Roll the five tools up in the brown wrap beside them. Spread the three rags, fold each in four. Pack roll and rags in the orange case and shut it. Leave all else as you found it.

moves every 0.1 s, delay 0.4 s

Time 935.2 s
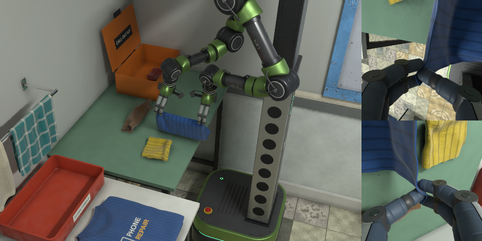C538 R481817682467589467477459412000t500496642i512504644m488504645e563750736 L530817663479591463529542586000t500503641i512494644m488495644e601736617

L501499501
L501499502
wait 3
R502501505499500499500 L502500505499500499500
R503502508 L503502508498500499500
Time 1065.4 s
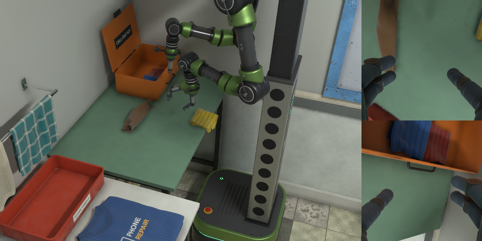C538 R493799764492585553502447585078t500452646i512547646m488547647e581757758 L501812695454587518581550470069t500544646i512457647m488457647e578752633

R524505474502487499500 L476498482499499499500
R524504473503487499500 L476498482499499499500
R525505473503487499500 L477498482499500499500
R525505473502488499500 L479499482499500498500
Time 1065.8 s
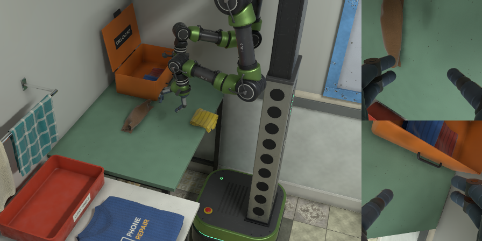C538 R502800754485583553486445582078t500452646i512547646m488547647e591758758 L490812689456588517582547469069t500544646i512457647m488457647e576754643

R524506474502488499500 L480499482
R524507474502488500500 L481499483
R524508473502488500500 L482499483
R524509473502488500500 L483499483499500500500
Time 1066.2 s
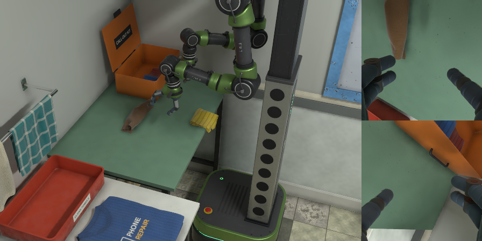C538 R509802745478582554474442577078t500452646i512547646m488547647e596758760 L483811684457589516583546469069t500544646i512457647m488457647e572756647

R523510472502489500500 L484499483499500499500
R523511472502489501500 L486499485
R523512473503489501500 L491499490
R523513473503489501500
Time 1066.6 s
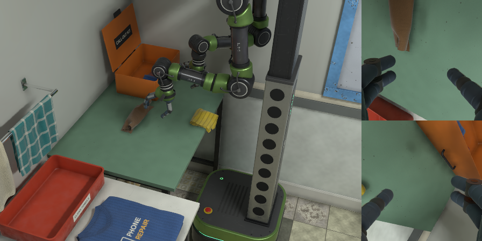C538 R517804736471580552463440571078t500452646i512547646m488547647e600757763 L475811678458589516584545469069t500544646i512457647m488457647e568757651

R523513474502489501500 L500499499
R523514475502489501500
R524514477502489502500
R524515479502489502500
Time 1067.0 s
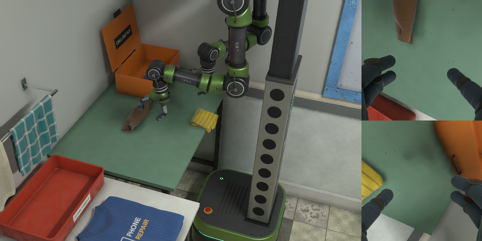C538 R525808726463578550454437563078t500452646i512547646m488547647e601757766 L471811673459590516584544469069t500544646i512457647m488457647e563757653

R525515480502489502500
R525515481502489502500
R527516481502489503500
R529517482502490503500
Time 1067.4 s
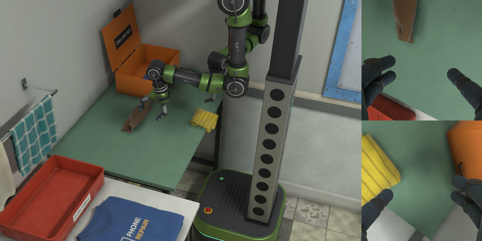C538 R532813717454575547448434554078t500452646i512547646m488547647e600757769 L471811673459590515584544469069t500544646i512457647m488457647e563757653

R530518482502490504500
R529519483502490504500
R527519484502490504500
R524520486502490503500
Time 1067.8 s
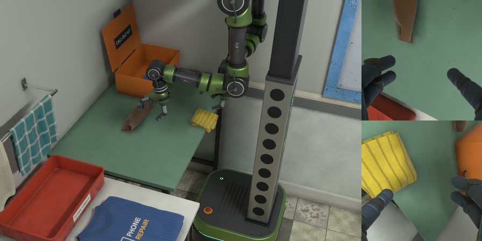C538 R541819710446572543443431545078t500452646i512547646m488547647e599757771 L471811673459590515584544469069t500544646i512457647m488457647e563757653

R520520489502491503500
R516521492502492503500
R510521495501493503500
R505521498501494503500
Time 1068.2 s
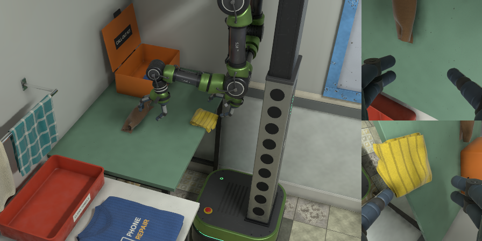C538 R551826703437568538442427535078t500452646i512547646m488547647e596757771 L471811673459590515584544469069t500544646i512457647m488457647e563757653

R501521500501495503500
R498522502501495503500
R496523503501495503500
R494523505501496503500
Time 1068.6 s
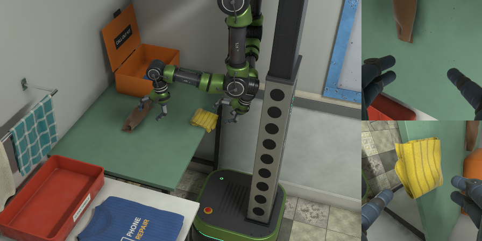C538 R555833700431564533442423528078t500452646i512547646m488547647e594757768 L471811673459590515584544469069t500544646i512457647m488457647e563757653

R492523506501496503500
R491521506501497502500
R493514504
hold
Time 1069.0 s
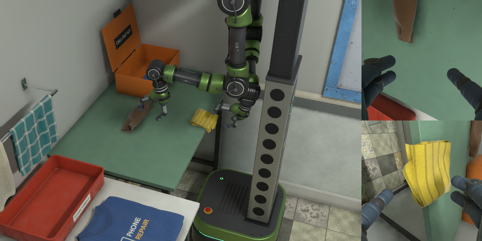C538 R554841701427561530444421523078t500452646i512547646m488547647e593757767 L471811673459590515584544469069t500544646i512457647m488457647e563757653

hold
hold
R498500502t500498500i500502500m500502500
R495501503t500496500i500504500m500504500
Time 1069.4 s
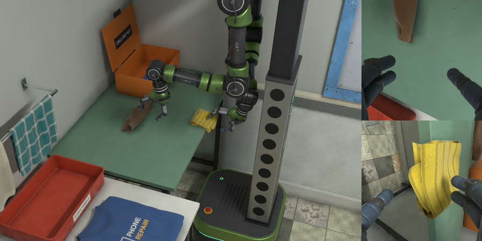C538 R551848703424559528445419520078t500452646i512547646m488547647e593758765 L471811673459590515584544469069t500544646i512457647m488457647e563757653

R491501505t500493500i500507500m500507500
R488501506t500496500i500504500m500504500
R486501507t500495500i500505500m500505500
R485501506
R485501506t500497500i500503500m500503500
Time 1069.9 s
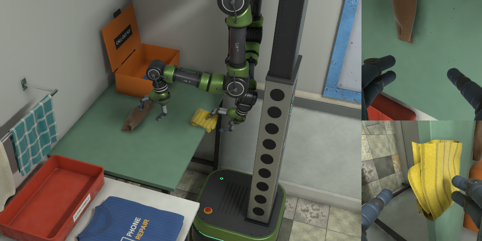C538 R550848703424559528445419521083t500449646i512550647m488550647e593758765 L471811673459590515584544469069t500544646i512457647m488457647e563757653

R485501506
R485501506
R485500506
R485500506
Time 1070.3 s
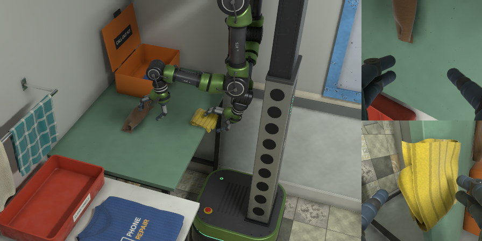C538 R545848706424559528445419521094t500444646i512555647m488555647e594757766 L471811673459590515584544469069t500544646i512457647m488457647e563757653

R485500506
R488500505
R491500504t500502500i500498500m500498500
R496499501t500505500i500496500m500496500
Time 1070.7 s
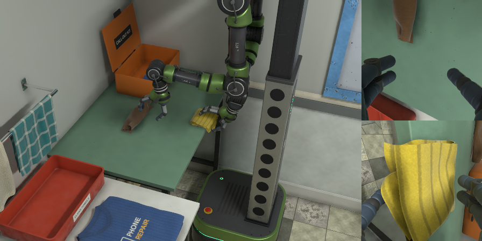C538 R540849707425559528445419521096t500443646i512556647m488556647e595757766 L471811673459590515584544469069t500544646i512457647m488457647e563757653

R500498500t500502500i500497500m500497500
R503497499t500503500i500497500m500497500
R505497499t500510500i500491500m500492500
R506497499t500502500i500498500m500499500
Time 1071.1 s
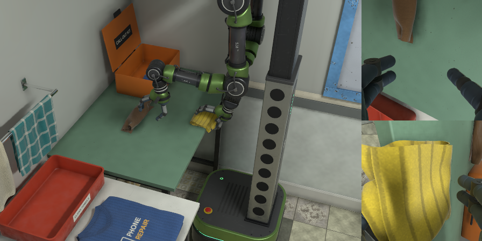C538 R535849709424559528445419521095t500443646i512555647m488555647e595757766 L471811673459590515584544469069t500544646i512457647m488457647e563757653

R506498498t500508500i500493500m500493500
R506498498t500499500i500501500m500499500
R506498498t500501500i500498500m500498500
R507498498
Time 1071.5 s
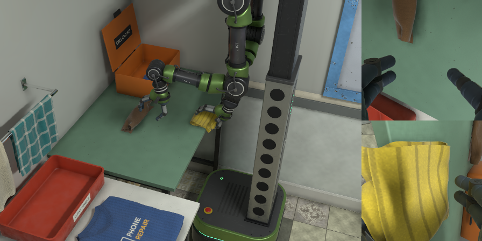C538 R536848709424559528445419520080t500451646i512548647m488549647e595757766 L471811673459590515584544469069t500544646i512457647m488457647e563757653

R507498498500500499500t500502500i500497500m500497500
R507497498t500505500i500496500m500496500
R506497498t500502500m500497500
R506497498t500503500i500497500m500498500
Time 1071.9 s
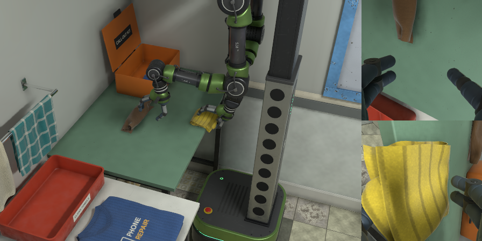C538 R537847708424559528445419520077t500452646i512547647m488547647e595757767 L471811673459590515584544469069t500544646i512457647m488457647e563757653

R506497498499500499500t500510499i500492500m500492500
R506497498t500505500i500495500m500495500
R506496498t500504500i500496500
R506496498t500510498i500490499m500491499
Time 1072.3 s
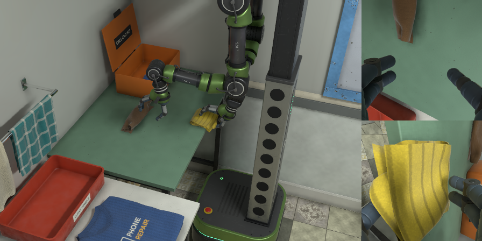C538 R540847708425560528444420520071t500455646i512543647m488544647e595757767 L471811673459590515584544469069t500544646i512457647m488457647e563757653

R506496498t500505500i500495500m500495500
R505496499t500503500i500496500m500495500
R504495499500500499500t500504500i500497500m500496500
R503494499t500512498i500491499m500491499
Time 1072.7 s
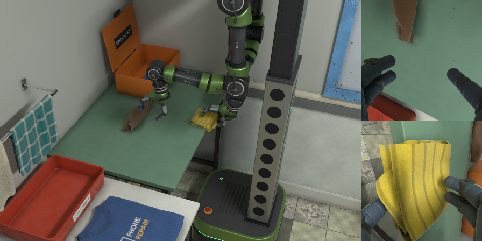C538 R541846707425561528443420521060t500461646i512538647m488539647e595757768 L471811673459590515584544469069t500544646i512457647m488457647e563757653

R503494499t500502500i500498500m500498500
R502495500t500505499i500495499m500494499
R502496500t500496501i500502500m500501500
R501497500i500502501
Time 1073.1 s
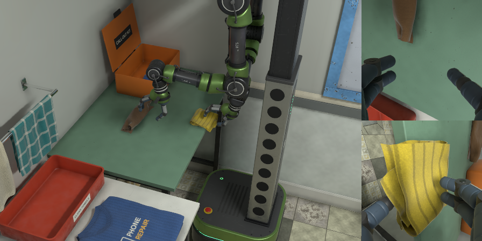C538 R543844706426561528443421521047t500468645i512532646m488532647e595757769 L471811673459590515584544469069t500544646i512457647m488457647e563757653

Rt500496501
hold
hold
hold
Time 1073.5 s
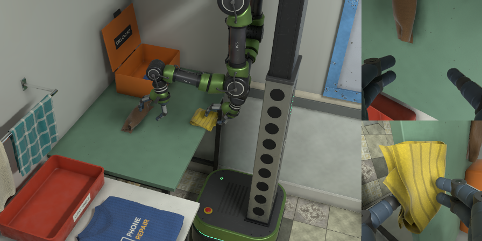C538 R544842706426561528442421521037t500473645i512527646m488527646e595757770 L471811673459590515584544469069t500544646i512457647m488457647e563757653

R498499501499500497500t500502500i500498500m500500501
R496497502498500495500t500508498i500493498m500494499
R496497502498500495500t500501500i500498499m500499500
Rt500507499i500494499m500494499
R499500500499500497500t500501501i500498501m500498501
R499501500498500496500t500503501i500497501m500496501
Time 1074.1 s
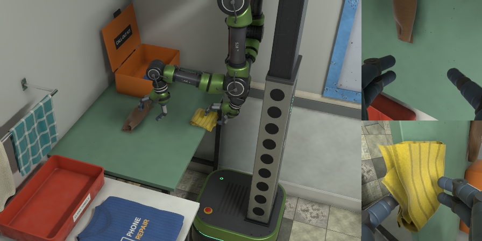C538 R543842706426562527442422521041t500470645i512529647m488529646e596757770 L471811673459590515584544469069t500544646i512457647m488457647e563757653

Rt500502501i500497501m500496501
R500501500499500498500t500505499i500496499m500496499
R501501500499500498500t500503500i500497500m500497500
R500502500499500496500t500505500i500495500m500495500
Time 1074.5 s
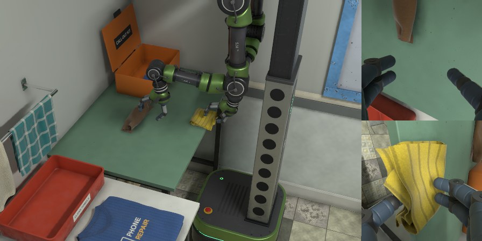C538 R542842707430567526437426523030t500476645i512523646m488524646e597757771 L471811673459590515584544469069t500544646i512457647m488457647e563757653

hold
R500501500499500498500t500504500i500495500m500495500
R500500500499500497500t500505500i500495500m500495500
R499500501498500496500i500495500m500495500
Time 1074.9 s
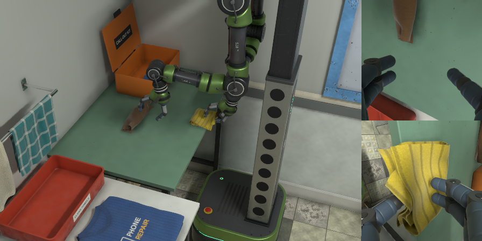C538 R542842707432569525435428524023t500480645i512520646m488520646e597757771 L471811673459590515584544469069t500544646i512457647m488457647e563757653

R500501501t500505500i500495500m500495500
R502502500t500505500i500495500m500495500
Rt500505500i500495500m500495500
Rt500505500i500495500m500494500
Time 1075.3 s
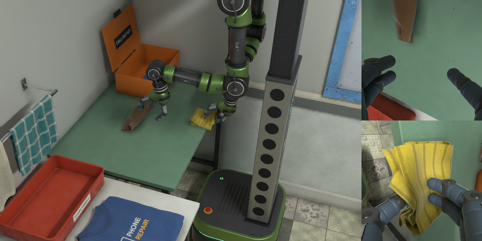C538 R542843707436573524432431525011t500485645i512514647m488514647e598757771 L471811673459590515584544469069t500544646i512457647m488457647e563757653

Rt500505500i500494500m500494500
Rt500501499i500493499m500492499
Ri500492499m500491499
Rt500508497i500494497m500493497
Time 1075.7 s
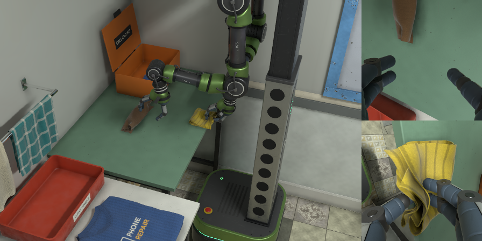C538 R542843707437574523430433526003t500490646i512510647m488510647e598757771 L471811673459590515584544469069t500544646i512457647m488457647e563757653

Rt500517493i500489494m500488494
Rt500525488i500484491m500483490
Rt500526486i500481490m500480489
hold
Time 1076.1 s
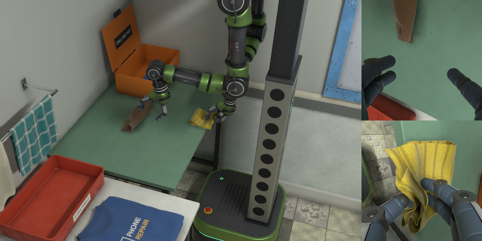C538 R542843707437574523431433526002t500487647i512507648m488506649e598757771 L471811673459590515584544469069t500544646i512457647m488457647e563757653

Rt500525487
R501493501500500499500
R500484501500500498500
R500476501499500497500
R499473502499500497500
R499472503499500497500
R498472503
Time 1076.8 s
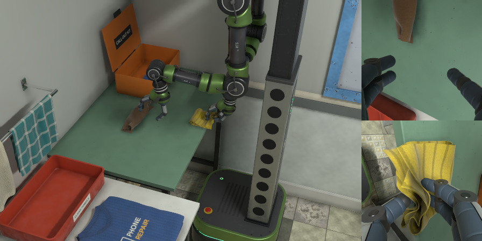C538 R542843707437574523430433526000t500490646i512507647m488507648e598757771 L471811673459590515584544469069t500544646i512457647m488457647e563757653

R497472505499501498500
R496471507500503499500
R494470509500505499500
R492469511500508499500
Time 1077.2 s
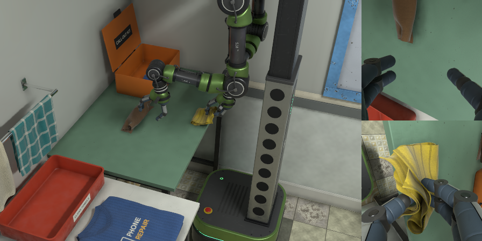C538 R542834707440577522428436527000t500490646i512507647m488507648e600756774 L471811673459590515584544469069t500544646i512457647m488457647e563757653

R489470514500510500500
R487470517500512500500
R486471519500513501500
R485471521500514501500
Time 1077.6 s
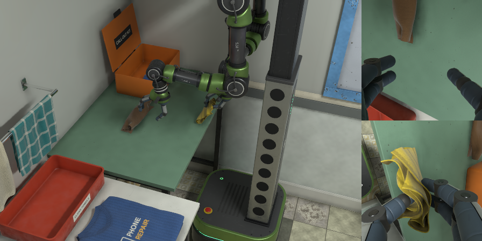C538 R540822710443579523427438530000t500490646i512507647m488507648e603756776 L471811673459590515584544469069t500544646i512457647m488457647e563757653

R485473522500514502500
R485476522500513502500
R485478523500513503500
R485479525500512503500
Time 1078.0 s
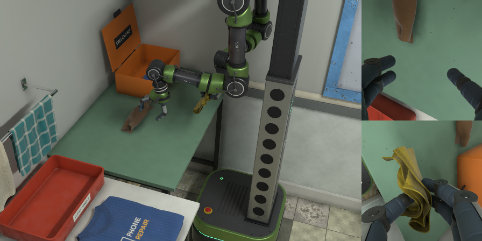C538 R535812716447579531432439540000t500490646i512507647m488507648e605756775 L471811673459590515584544469069t500544646i512457647m488457647e563757653

R486480528500512503500
R486480530501512503500
R486480532501513504500
R486481533500513504500
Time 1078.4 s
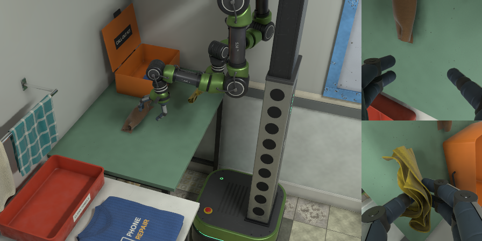C538 R530804723450578538440438550000t500490646i512507647m488507648e607756774 L471811673459590515584544469069t500544646i512457647m488457647e563757653

R486482535500513504500
R485483536500513504500
R485484537500513504500
R485485538500514504500
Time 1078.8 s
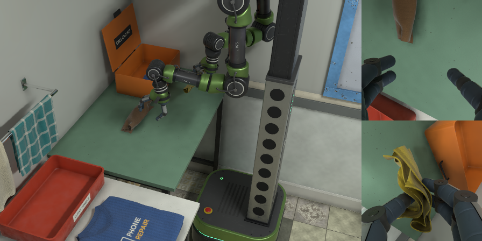C538 R525797734454577545450436558000t500490646i512507647m488507648e609755772 L471811673459590515584544469069t500544646i512457647m488457647e563757653

R485487539500514504500
R485489539500513504500
R485492539499513504500
R485494538499513504500
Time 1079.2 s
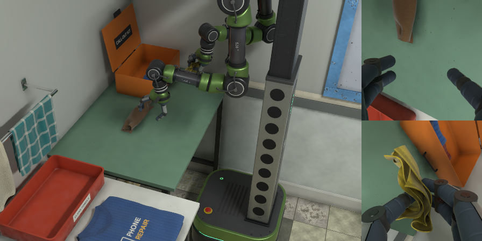C538 R519791749459575552465434566000t500490646i512507647m488507648e612755767 L471811673459590515584544469069t500544646i512457647m488457647e563757653

R485496538498513504500
R485497538498513504500
R485498538498513504500
R485498539498513503500
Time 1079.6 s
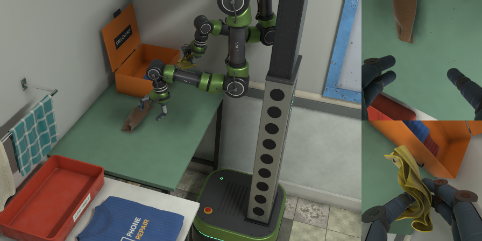C538 R514787761464574557477434571000t500490646i512507647m488507648e611756764 L471811673459590515584544469069t500544646i512457647m488457647e563757653

R486498539497513503500
R486498539497513503500
R486498538497513503500
R485498537497513503500
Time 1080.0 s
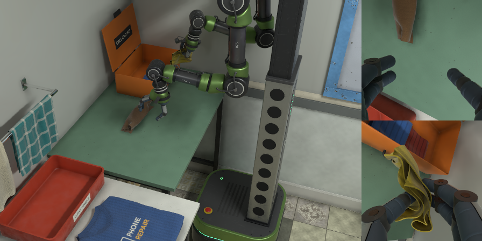C538 R509786775470574560492435576000t500490646i512507647m488507648e607757759 L471811673459590515584544469069t500544646i512457647m488457647e563757653

R484498536497513503500
R483498534497512503500
R482498532498512503500
R481499530498511502500
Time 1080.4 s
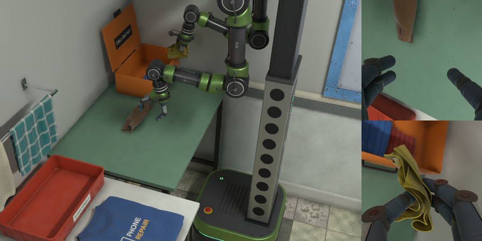C538 R504786789478576562506438578000t500490646i512507647m488507648e599758758 L471811673459590515584544469069t500544646i512457647m488457647e563757653

R479501528497511501500
R476503528497512501500
R473506527497512501500
R472508526497512500500
